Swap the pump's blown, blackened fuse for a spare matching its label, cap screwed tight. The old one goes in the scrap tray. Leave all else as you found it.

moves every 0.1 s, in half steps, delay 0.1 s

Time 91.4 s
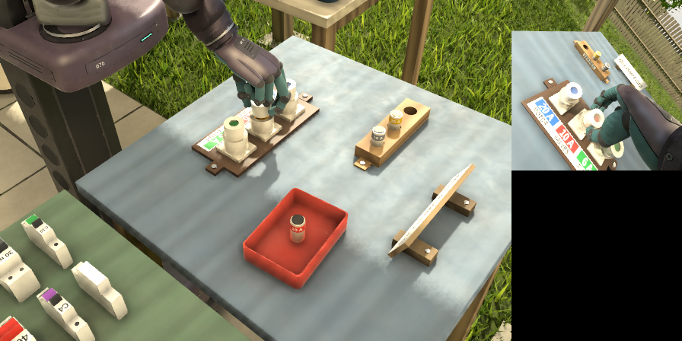C545 R496647441500600499594500465032t515523624i524570625m507570626r490540566l478539559e400548421

Rt500499500i500495500m500500499
Rt501505499i499498499m500497498
Rt501515496i499494498m499492496r500500497l501500498
R496500502500506500500t502519495i499493498m499490497
R497498500500528500500i499492498r500500497l501501497
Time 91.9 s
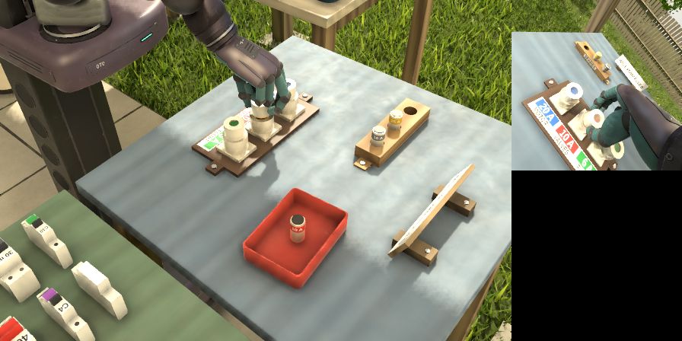C545 R496647441500600500594500466028t515525624i524568625m506568625r490540565l479539558e399548421

R499498501500554500500r500500497l501501497
R499500501500586500500t502516496i499491498r500500497e580488510
R499500501500608500500r500500497l500500498
R497498500500622500500t502518495i498490497m500490496r500500497l500500498
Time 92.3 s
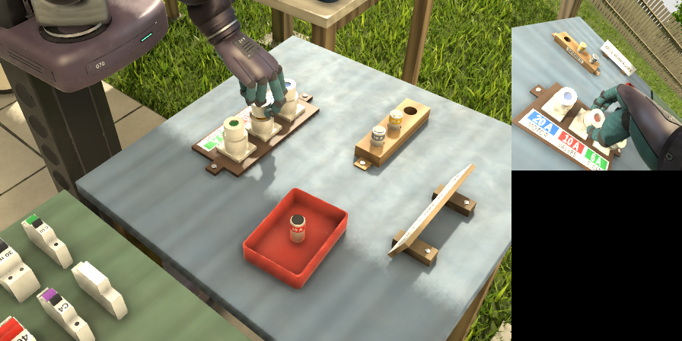C545 R496647441500600500576500435027t514525624i524568625m506568625r490540561l479540555e406547422

R497498500500626500500t503521494i498489497m500488496l500500498e630500526
R497498500499626501500t503524493i498488497m500488496r500501497l500501498
R496498502499626501500l500501498
R497498503499626501500e601530516
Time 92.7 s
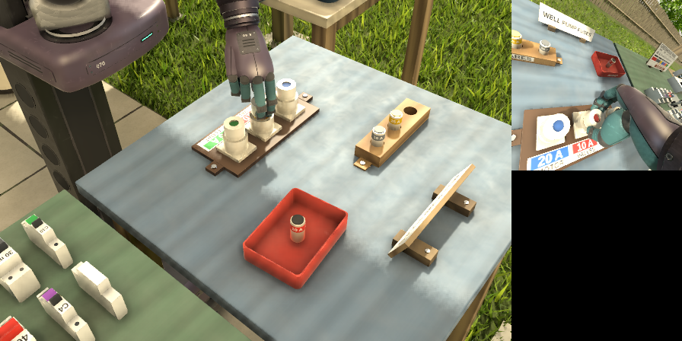C545 R496647440501600501501501400026t514525624i524567625m506567625r490541558l478541552e432547426

R497500503499626501500r500501499l500501499
R496500502499626501500t502517496i499492498m500492497r500501499l500501499
R496500502500626500500t502519495i498491498m500490497
R496500502500626500500t502516496i499492498m500492497r499501499
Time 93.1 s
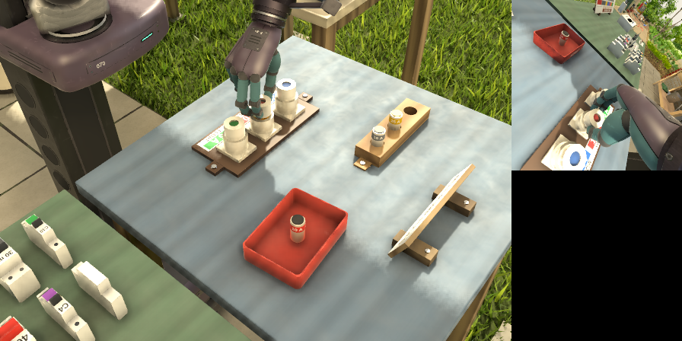C545 R496647440501600500431500427027t514525624i524567625m506567625r490542556l478542551e445552428

R499500501501626501500e523538486
R499500501501626501500t502518495i499491497m500491497
R497500500500626500500t502517495m500492497
R497500500500624500500t502519494i498490497m500491496
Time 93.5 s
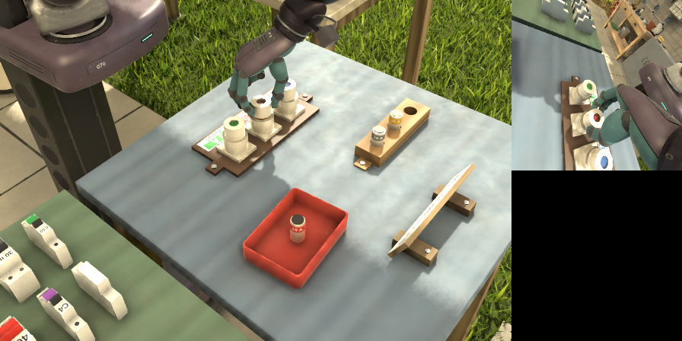C545 R496647441500600500401500486027t515525624i524567625m507567625r490543556l478542551e448557426

R497500500501624499500t502517496i498492498m499492497
R497500500501626499500e452508464
R497500500500626500500t502518495e428528443
R499500501500626500500t502521494i499490497m500491497e403556423
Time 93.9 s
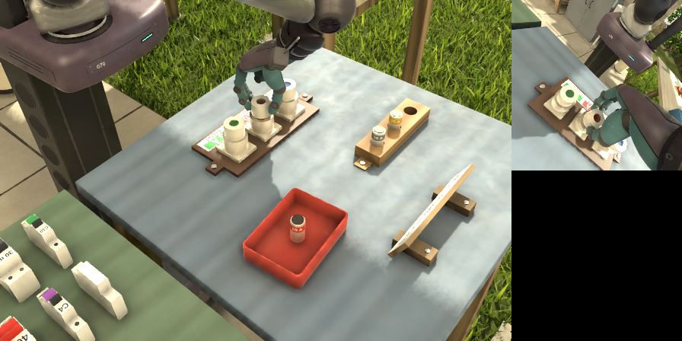C545 R496648441500600499419500559027t515525624i524567625m506567625r490543556l478542551e443559422

R497500500500626500500t502519495i499491498e380576415
R496500502501626499500t502521494i499490497e366586421
R496500502501622499500t503523493i498489497m500489497e363576440
R499498501501610499500t504524492m500489496e376560461
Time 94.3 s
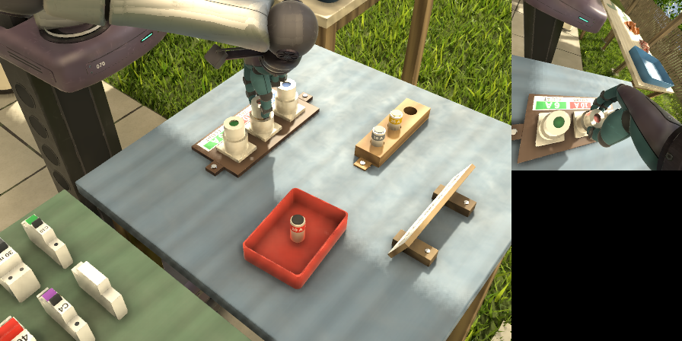C545 R496648440499600500491500600026t513525624i524567625m506567625r490543556l478542551e418573406

R499498501501590499500t504519495i498492498m500491497
R499498501500558497500t502506499i500497499m500497499
R497498503499530499500t500498500i500501500m500501500
Rt500496500i500503500m500503500e489500501
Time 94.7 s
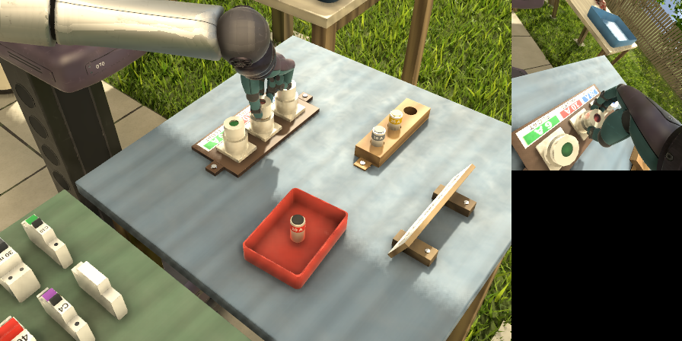C545 R496648441500600500533500594029t513524624i524568625m507568626r490543556l478542551e406575405

R499500501t500495500i500505500m500505500
Rt502495500i500506500m500507499r500500503l500498504
Rt502497500m500505500r500499504l500499503
Rm500502500r500498507l501498506
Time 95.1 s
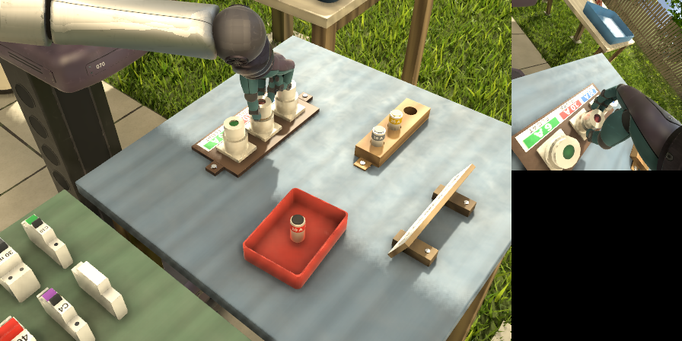C545 R496648441500600500534500594039t513519624i524573625m507574625r490542557l478541552e405576405

R499498501500496500500r500499504l501500503
R499498501500478500500r500501504l500500503
R499500501500454500500r500500502l500500502
R500500500500420500500r500500502
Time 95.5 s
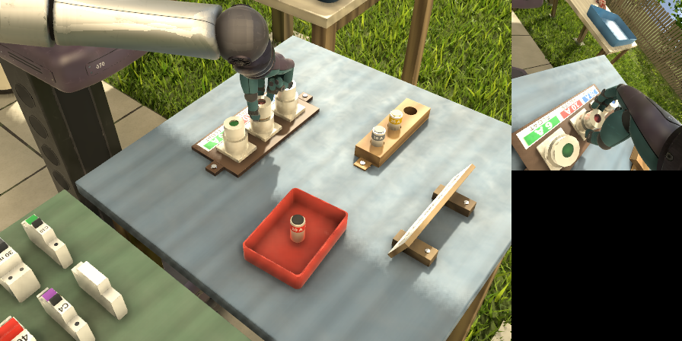C545 R496648441500600500523500597041t515519624i524574625m507575625r490542564l478540557e408577404

R500500500500392500500
R500498503500376500500r500500501l501500501
R500498503500370500500r500499501
R500498503500370500500
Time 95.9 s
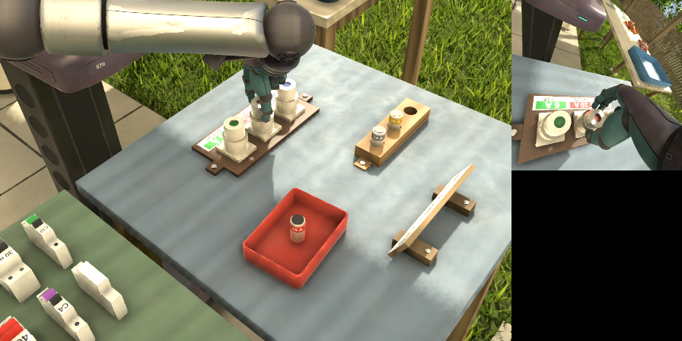C545 R496648440501600500455500590041t515519624i524574625m507575625r490541565l479540559e426582405

R499500501499370501500r500499501l500499501e602480539
R499498501499370501500e592430559
R499496501499368501500e580392578
R499496501499368501500e567374593
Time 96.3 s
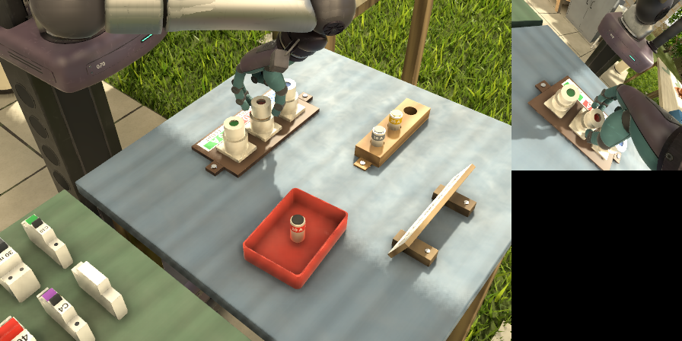C545 R496648440501600500409501541041t515519624i524574625m507575625r490540566l478539559e439579410

R497496500499370501500e545390587
R497496500499370501500e523406575
R497498500500370500500
R497498500500370500500
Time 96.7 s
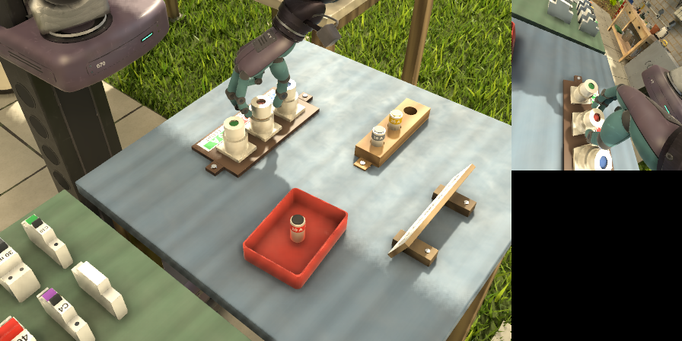C545 R496648441501600500411500454041t515519624i524574625m507575625r490540566l478539560e447556426

R497498500501370501500
R497498500499370501500
R497498500500370500500
R497498500500370500500
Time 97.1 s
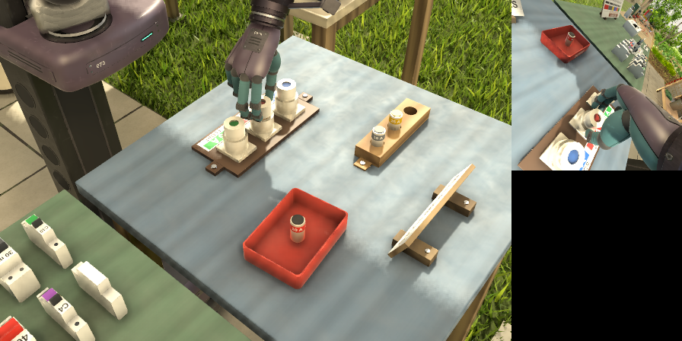C545 R496648440500600500461500408041t515519624i524574625m507575625r490540566l478539560e442551428

R497498500500372500500e400474482
R497498503499370499500
R497498503499370499500e371494472
R496498502501370499500e361512466
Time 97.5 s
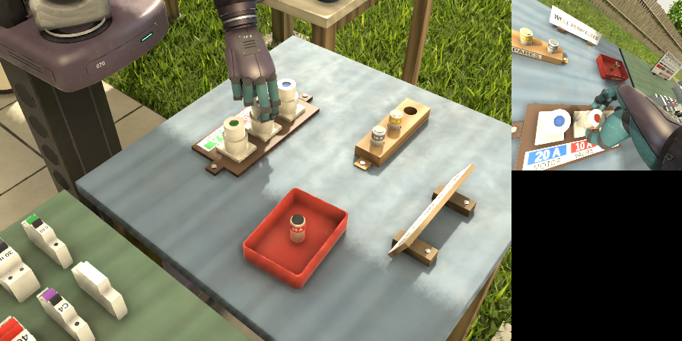C545 R496648441499600500539500408041t515519624i524574625m507575625r490540566l478539560e426545426

R497498500501374499500e362530461
R499498499501390499500
R499498499500406497500e414524484
R499498499501418499500e439520490
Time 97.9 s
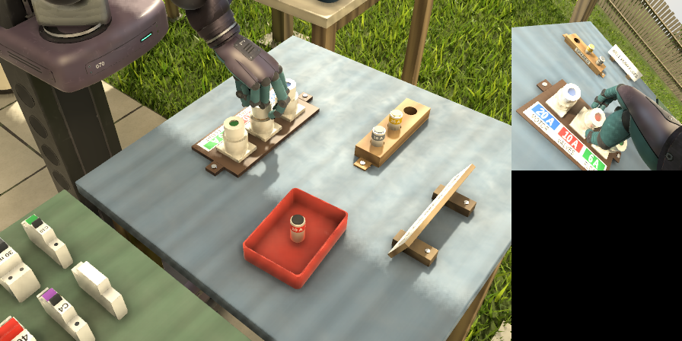C545 R496648441498600500591501457041t515519624i524574625m507575625r490540566l478539560e404548420

R500496497503424497500e447536478
R503496497501430496500e445582450
R501496499501440496500t500504500i500496500m500495500
R499498499501460499500
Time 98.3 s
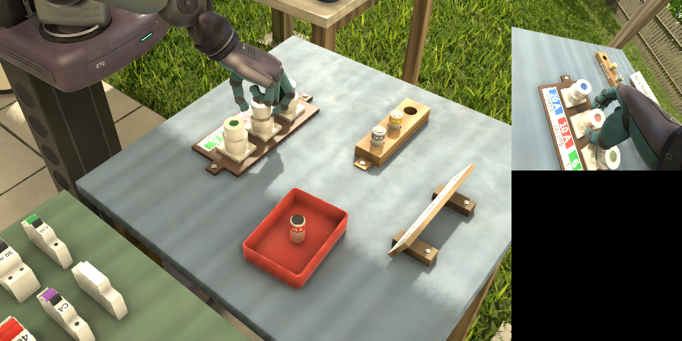C545 R496648441500600500600500501041t515519624i524574625m507575625r490540566l478539560e394554417

R497498500500478500500t500504500i500496500m500495500
Rt500503500i500496500m500495500
Rt500503500i500496500m500495500
Rt500503500i500496500m500499500
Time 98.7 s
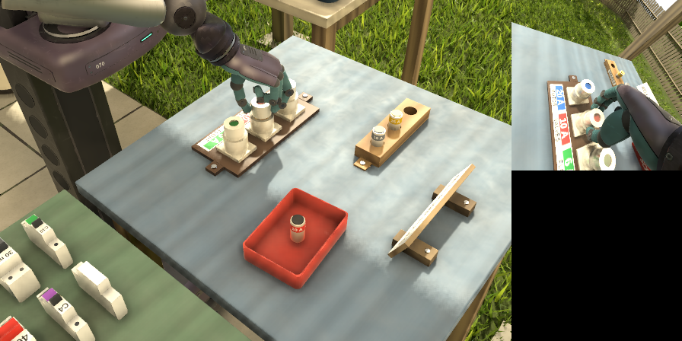C545 R496648440500600500599500515030t515523624i524569625m507569626r490540566l478539560e390565411

R499500501t500499500i499500500m500499499
Rt501512497i499495498m499493497r500500499l501500499
R499500501500508500500t503526492i498488496m499486494r500500497l501500497
R499500501500530500500t503530490i498485496m499484494
R499498501500552500500r500500497e535418545
R499498501499566501500r500500497l501501497e540430539
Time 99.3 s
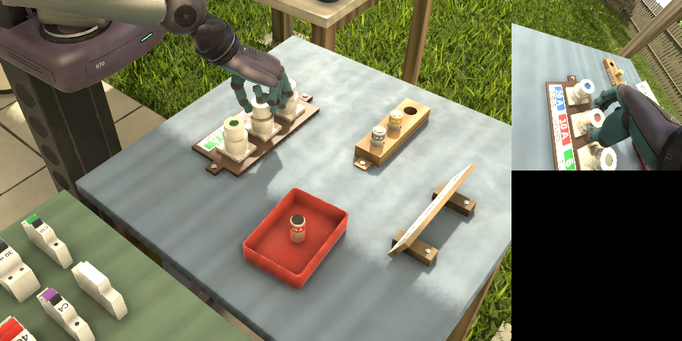C545 R496648441500600500600500509026t515526624i524567625m506567625r490540564l479539557e391562413

R499500501500574500500
R499498499499580499500t503528490i498486496m500484494r500500497e552476512
R500498500499592499500t503532488i498484495m500482493r500501497l500500498
R500500500499610499500t503534486i498482494m500481492l500500498
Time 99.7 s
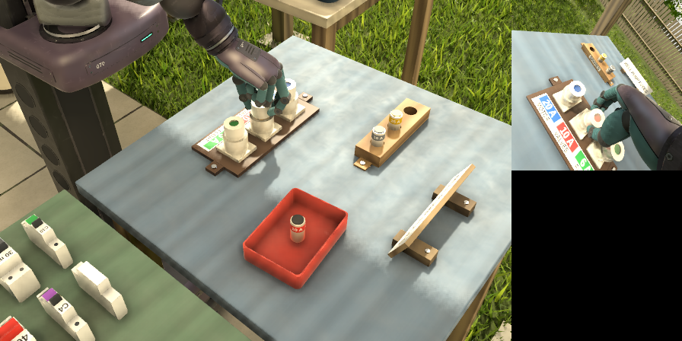C545 R496648441499600500592501461026t515526624i524567625m506568625r490540560l479540554e401551418

R500500500499622499500t502527490i498486496m499485494r500501497l500500498e627482521
R499498499499630499500t503531488i497486495m499483493l500501498
R499498499500630500500t505535485i497484494m498481492r500501498e634504528
R497498500500632500500t505539483i497482494m499480491
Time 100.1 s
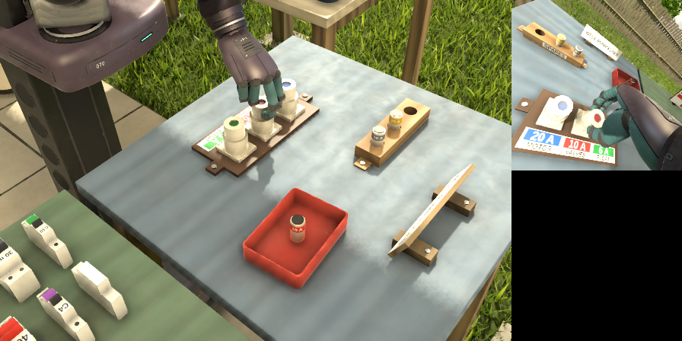C545 R496648441500600500543500410026t514525624i524566625m506567625r490541557l479540552e424549422

R497498500499632501500t506540482m499480491r500501499l500501499
R497498500499632501500r499502499e598532517
R496500502501630501500
R496500502501630501500
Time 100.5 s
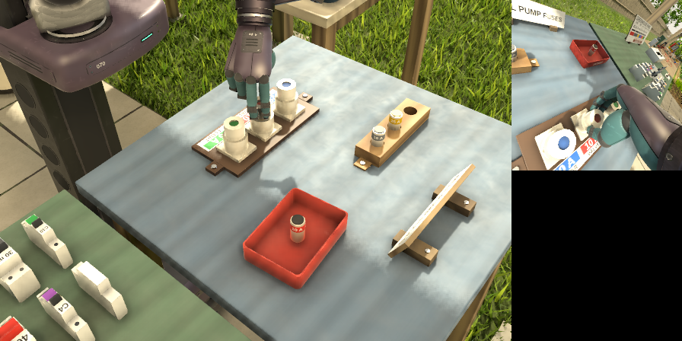C545 R497648440501600500466500406025t514526624i524565625m506567625r490542556l478542551e441553425

R496500502501630501500
R496500502501632501500t506539483
R496500502500630500500t505537484i497483494m499481492e515534484
R497498500500630500500t504534487i497485495m499482493
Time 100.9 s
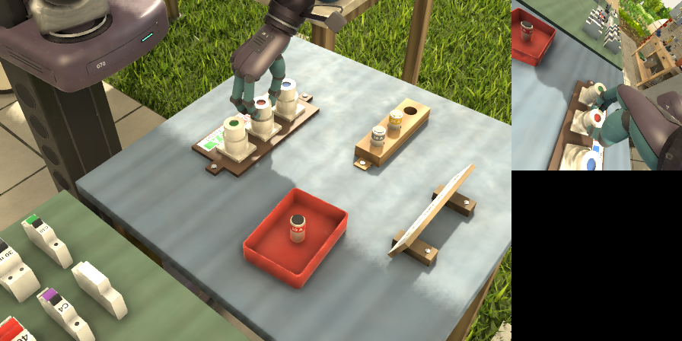C545 R496648440500600500414500449025t515526624i525566625m506567625r490543556l478542551e447557425

R497500500500630500500t504535485i497484494
R499500501501630499500t504533487i497485495m500483493e467524465
R497500503501630499500t503529490i498487496m500485494
R499500501501628499500e434514459
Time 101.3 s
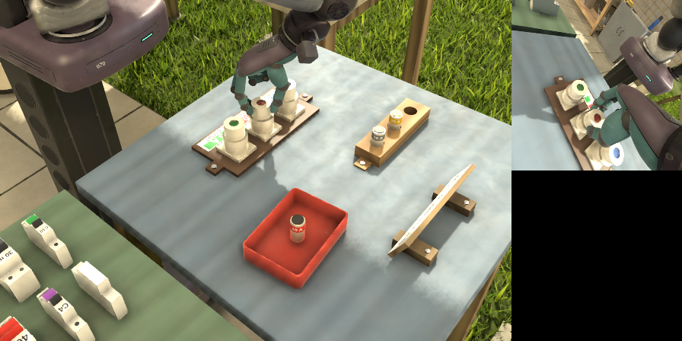C545 R496648440500600500406500535025t515526624i524566625m506567625r490543556l478542551e443563419

R499500501500628500500t503531488i497486495m499484493e414530446
R499500501500628500500t503528490i497487496m499486494e389558429
R499500501501622499500t503529489m500485494e378578427
R499500501501612499500t503531488i498485495m500484494e377580439
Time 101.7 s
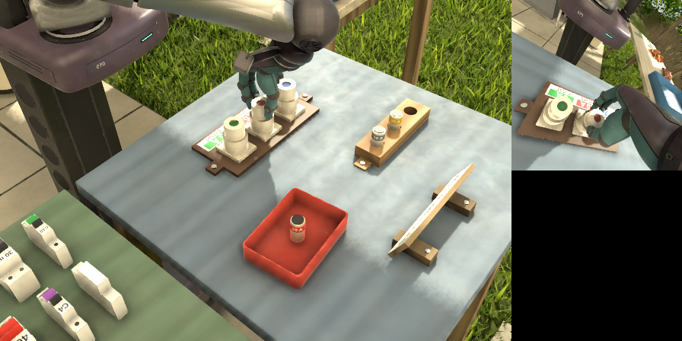C545 R496648440500600499450501587026t515526624i524566625m506567625r490543556l478542551e431567412

R500500503501596499500t505535485i498484494m500482492e395556461
R501498501501582499500t508539483i497482493m498479491
R501498501499568499500
R504498501499558499500t512539483m498478490e449490502
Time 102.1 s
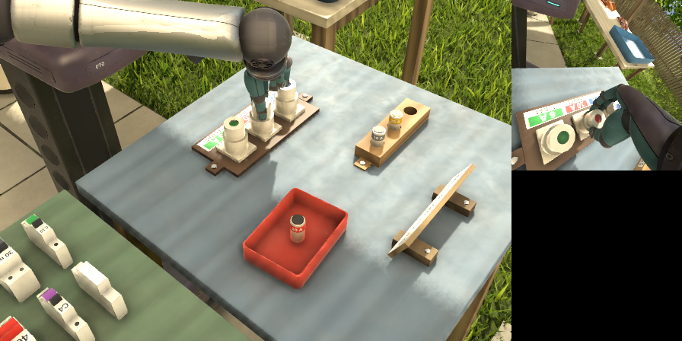C545 R496648440500600500509500600025t509526623i525564624m507568625r490543556l478542551e412577404

R504498501499548499500e455504499
R506498500499540499500t516539482m499477490
R507498498499528499500
R507498498t520539482
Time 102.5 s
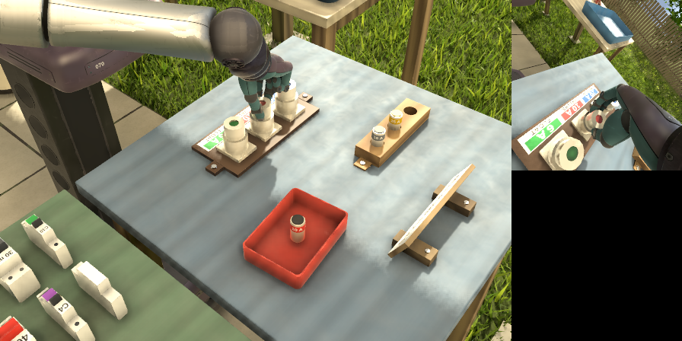C545 R495649441499600501538500593023t504527623i524562624m508569625r490543556l478542551e404576404

Rt522540482i497486495m497476489
hold
Rt524540481
Rt521538484i497488495m498478490
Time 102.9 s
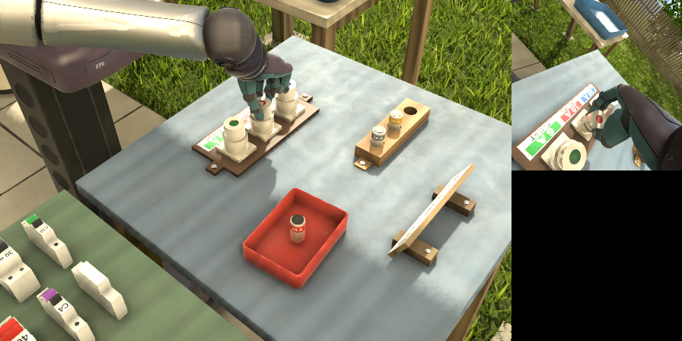C545 R495649441499600501543499590023t504527623i525562624m507569626r490543556l478542551e402576405

Rt511518496i498494498m499489497
Rt499499500i499500500m501500500
Rt499497500i499502500m500503500
R504496498t499495500i499504500m500504500
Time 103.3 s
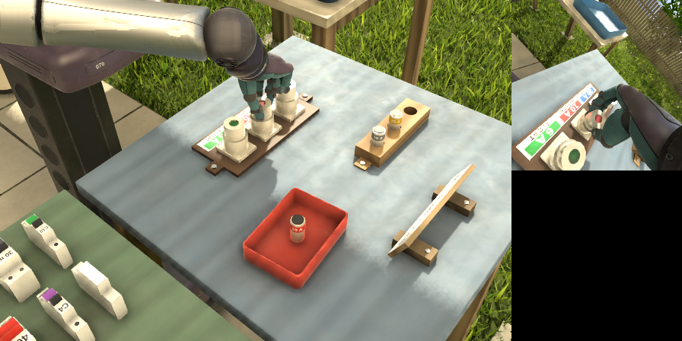C545 R496648441500600501543499590025t504526623i527563624m507570626r490543556l478542551e403576405

R504490498499500499500t504487500i499514500m500512499r500499502l500499501
R501486499t508482501i500522500m500515500r500498506l501498505
R496474502497496497500t509487501i497520500m499511499r500499505l500498504
R490460505497496494500t507500501i498504500m499500500r500499503l501499506
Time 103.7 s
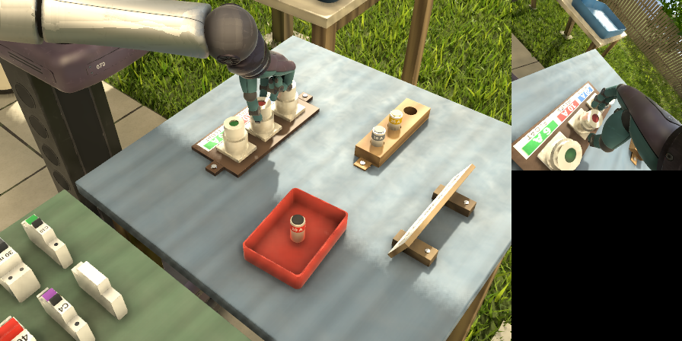C545 R497647440500600501544499590055t509511623i526581625m508582626r490541559l478540553e402575405

R481452509495490487500t504493501i498507501m499507500r501498504
R474448514492484479500t502490500i500508500m500510500l501500504e448494507
R467448516489478471500i500510500r500499503l500500502
R463446517487476467500t501494500r500500502
